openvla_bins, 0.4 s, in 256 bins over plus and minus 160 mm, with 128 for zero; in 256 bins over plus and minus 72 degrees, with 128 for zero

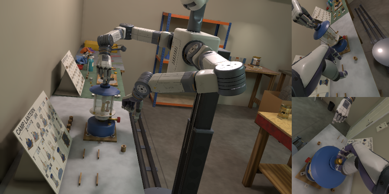R -215 -85 1364, -15 93 34, 20 37 -91, 16, tips 15 31 124, 23 63 125, 6 62 125, -10 41 57, -22 41 52. L -58 89 1158, -15 93 33, 39 37 -84, 27, tips 15 -18 125, 15 -76 125, 6 -43 74, -10 -40 66, -21 -39 60. Base. Camera 1538, 15 -93 -33

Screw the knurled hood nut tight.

128 128 128 120 177 145 4 128 128 128 128 128 128 128 128 128 128 128 128 128 129 127 128 128 128 128 128 128 71 128 128 128 128 128 128 128 128 128 128 128 128 128 128 128 128 128 128
